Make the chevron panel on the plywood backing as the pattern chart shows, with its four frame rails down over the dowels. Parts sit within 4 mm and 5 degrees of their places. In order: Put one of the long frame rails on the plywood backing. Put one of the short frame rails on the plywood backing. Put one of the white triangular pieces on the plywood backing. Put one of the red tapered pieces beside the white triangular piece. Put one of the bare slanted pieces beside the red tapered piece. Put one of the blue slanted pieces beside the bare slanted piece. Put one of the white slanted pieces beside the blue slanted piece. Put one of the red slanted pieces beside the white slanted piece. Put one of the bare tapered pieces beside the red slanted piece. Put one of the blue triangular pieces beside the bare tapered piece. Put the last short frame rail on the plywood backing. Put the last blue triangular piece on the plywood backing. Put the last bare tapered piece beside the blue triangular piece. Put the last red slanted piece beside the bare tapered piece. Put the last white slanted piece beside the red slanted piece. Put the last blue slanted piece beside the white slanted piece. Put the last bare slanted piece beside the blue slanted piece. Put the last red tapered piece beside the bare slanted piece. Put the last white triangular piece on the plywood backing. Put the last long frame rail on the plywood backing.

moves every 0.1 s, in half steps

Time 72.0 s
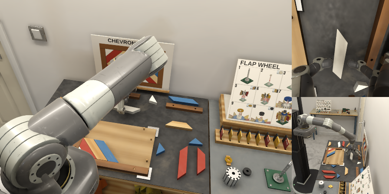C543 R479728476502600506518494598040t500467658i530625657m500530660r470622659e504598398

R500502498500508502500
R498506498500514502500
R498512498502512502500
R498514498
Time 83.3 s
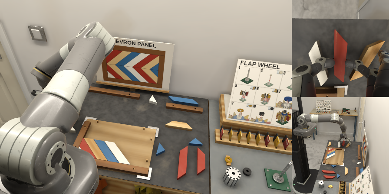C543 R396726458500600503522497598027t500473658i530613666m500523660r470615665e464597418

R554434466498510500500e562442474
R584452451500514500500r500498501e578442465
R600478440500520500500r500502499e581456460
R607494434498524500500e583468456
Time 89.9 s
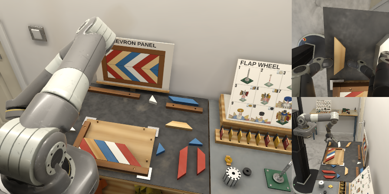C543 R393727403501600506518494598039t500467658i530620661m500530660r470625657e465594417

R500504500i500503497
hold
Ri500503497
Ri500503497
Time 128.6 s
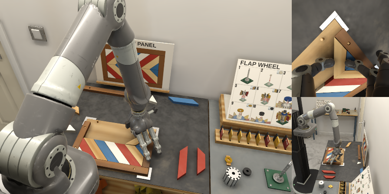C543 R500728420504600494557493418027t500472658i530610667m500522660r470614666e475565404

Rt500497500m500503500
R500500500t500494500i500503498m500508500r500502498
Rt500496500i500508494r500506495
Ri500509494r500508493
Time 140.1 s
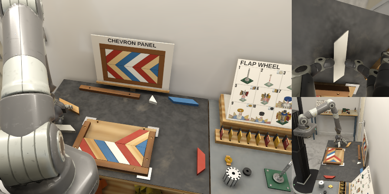C543 R400731440500600506503494600027t500472658i530619662m500522660r470620661e420569408

R500496500i500495504r500492506
R500472500i500496503
R508448498500498500500i500496503r500496503
R540436494500492500500
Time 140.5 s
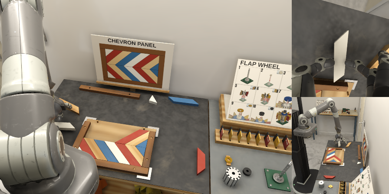C543 R401725440500600506502494600027t500472658i530614665m500522661r470613666e422564406

R578440489500486500500
R605462486498480500500
R619486483496474501500
R625498483496470499500
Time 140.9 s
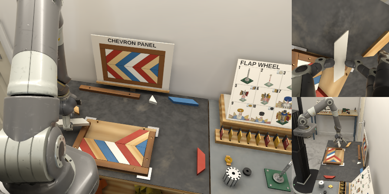C543 R422716437499600506487494599027t500472658i530613666m500522661r470611668e441554403

R625500483498468498500
R623500482498466500500
R625500481496468499500
R625502481496470499500e622508470
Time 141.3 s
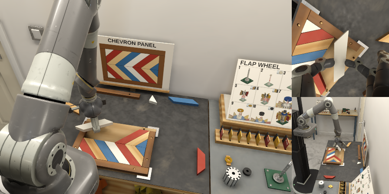C543 R450716433499600504462496592027t500472658i530613666m500522661r470611668e465554400

R621504482498472498500e617512463
R609508485500476498500e596514463
R594512488500482500500e575518470
R562518493500490500500e548520486
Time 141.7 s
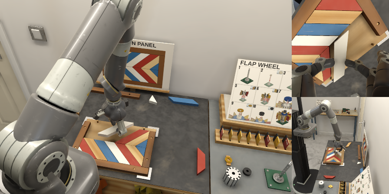C543 R475718429498600503445497583027t500472658i530613666m500522661r470611668e488557392

R534522495500496498500
R512518497
R500510500
hold
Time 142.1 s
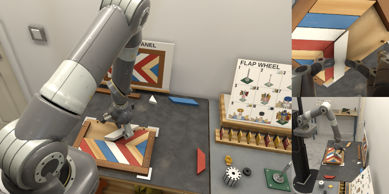C543 R479722428499600502443497582027t500472658i530613666m500522661r470611668e491560393

R500500500500500500500
hold
R500500500
R500502500
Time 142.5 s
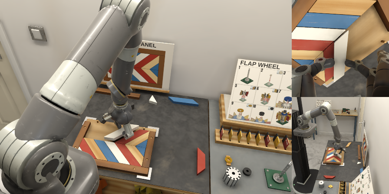C543 R479722428499600502443497582027t500472658i530613666m500522661r470611668e491560393

R500510500
R498518500500498500500
R498520500
R500516500
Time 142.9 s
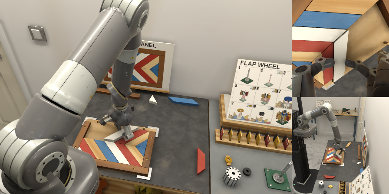C543 R479725428499600502442498582027t500472658i530613666m500522661r470611668e490563395

R502512500500500500500
R502510498
hold
R502500498
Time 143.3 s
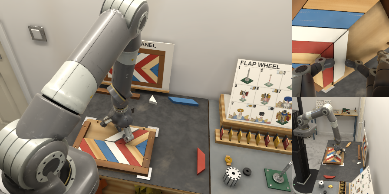C543 R479728428499600502442498582027t500472658i530613666m500522661r470611668e490565396

hold
R500500498
hold
hold
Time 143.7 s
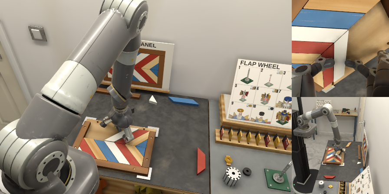C543 R479727428499600502442498582027t500472658i530613666m500522661r470611668e490565396

Rt500502500i500499500
Rt500501500i500499500m500499500
Rt500499500i500501500m500501500
Rt500497500m500502500
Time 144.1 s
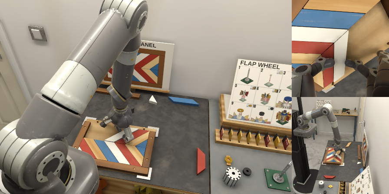C543 R479727428499600502442498582027t500472658i530613666m500522661r470611668e489565396

Rt500496500m500504500
Rt500498500i500504497m500505500r500506496
Ri500507494r500509493
Ri500507494r500510492
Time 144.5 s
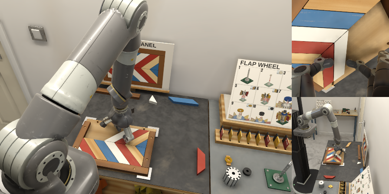C543 R479727428499600502442498582033t500470658i530615665m500526661r470614666e489565396

R502496500i500507494m500501499r500508493
R509476504500502500500r500506495
R523458511498504500500t500501500i500504497
R557460527498512500500
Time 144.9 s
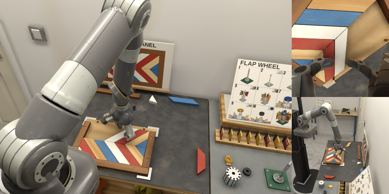C543 R481722429499600502443498582035t500470658i530624658m500528660r470624657e493562392

R591472544498522498500
R605486553496530499500
R608496557496534499500
R610500556493536497500
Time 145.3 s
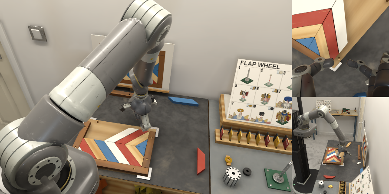C543 R504718440500600499462501593034t500470658i530623658m500528660r470624657e504567386

R610500556493538497500i500502498
R610502556496538499500
R610502554496538499500
R601500550495534497500
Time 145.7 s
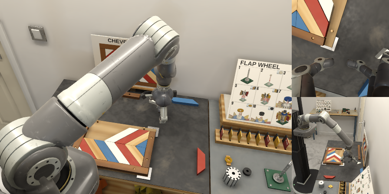C543 R528719452499600493491506599034t500470658i530623659m500528660r470624657e510581388

R592500548497528497500
R581502542498522498500
R569504534500518498500
R560508530500514498500
